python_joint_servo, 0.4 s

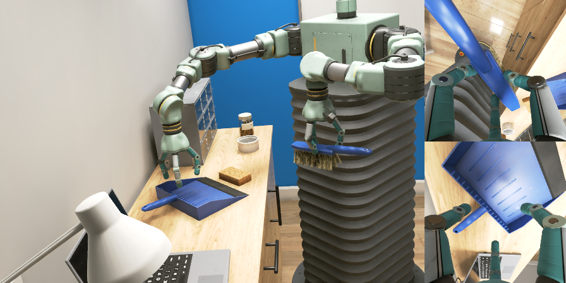R joints 90 22 -109 59 -102 84 77, 637 -188 915, 3 5 -100, -40 91 4, 99, tips 0 -56 147, 50 29 147, -50 29 147. L joints 90 39 -90 137 -126 109 67, 338 141 996, 0 0 -100, 100 7 0, 59, tips 0 25 148, 38 -21 146, -37 -22 147. Torso joints 412. Camera 1325 1053 1542, -52 -78 -35, -80 59 -13
right.servo_j([1.569, 0.393, -1.903, 1.026, -1.787, 1.458, 1.335])
right.gripper.move(0.099)
right.move_thumb(0.000, -0.056, 0.147)
right.move_index(0.050, 0.029, 0.147)
right.move_middle(-0.050, 0.029, 0.147)
left.servo_j([1.566, 0.676, -1.576, 2.399, -2.198, 1.901, 1.178])
left.gripper.move(0.059)
left.move_thumb(0.000, 0.025, 0.148)
left.move_index(0.038, -0.021, 0.146)
left.move_middle(-0.037, -0.022, 0.147)
torso.move(0.412)

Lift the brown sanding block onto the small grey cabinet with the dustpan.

right.servo_j([1.548, 0.376, -1.899, 0.841, -1.714, 1.509, 0.985])
right.gripper.move(0.097)
right.move_thumb(0.000, -0.055, 0.147)
right.move_index(0.049, 0.028, 0.147)
right.move_middle(-0.049, 0.028, 0.147)
left.servo_j([1.567, 0.676, -1.575, 2.400, -2.196, 1.903, 1.179])
left.gripper.move(0.044)
left.move_thumb(0.000, 0.009, 0.141)
left.move_index(0.036, -0.009, 0.144)
left.move_middle(-0.034, -0.009, 0.145)
